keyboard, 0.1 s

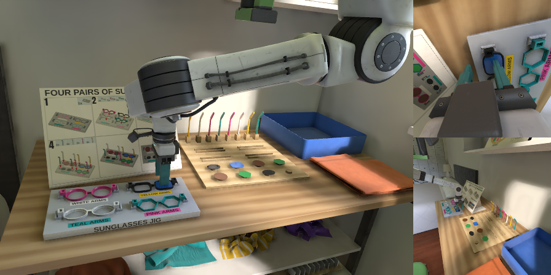R -96 468 811, 0 100 0, 35 0 -94, 49. Base. Camera 508, 3 37 93, 100 -9 0

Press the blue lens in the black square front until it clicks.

> f3
